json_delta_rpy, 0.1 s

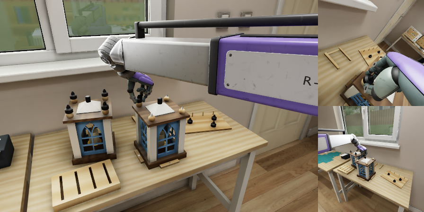R 769 185 227, 9 3 -100, 30 -95 -1, 17, tips 15 31 122, 24 64 123, 6 62 122, -8 29 64, -17 31 57. Base. Camera 84 392 550, 82 -35 -44, -39 -92 1

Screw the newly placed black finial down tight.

{"arm": {"position": {"x": 0.3, "y": 0.0, "z": 0.3}, "rotation": {"roll": 0.2, "pitch": 0.3, "yaw": -12.0}, "grip": 0.02}}
